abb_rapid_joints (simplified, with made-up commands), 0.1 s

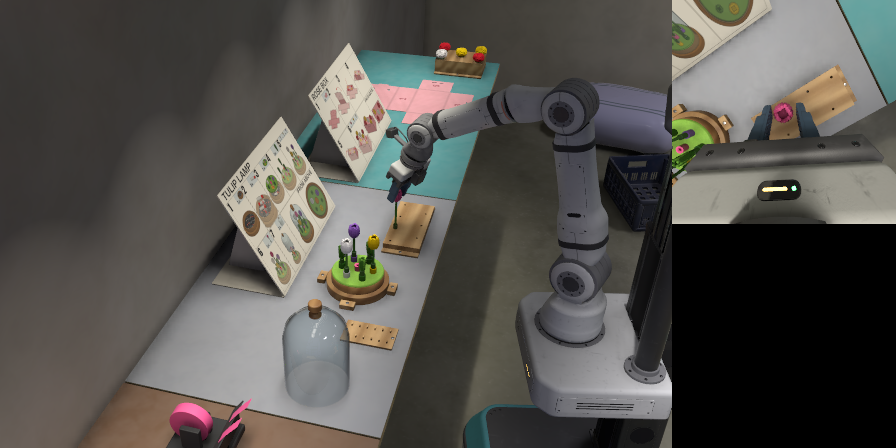R joints 33 7 113 -4 39 10, 475 -285 128, 26 -23 -94, -65 -76 0, 34. Torso joints 332. Camera 546 1463 1209, 4 -83 -56, -100 -4 -1
MoveAbsJ [33.3,7.3,113.4,-4.1,39.2,10.2], v10, fine, tool0;
g_MoveTo 34.1;
Set_torso [331.9];

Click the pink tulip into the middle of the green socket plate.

g_MoveTo 14.1;
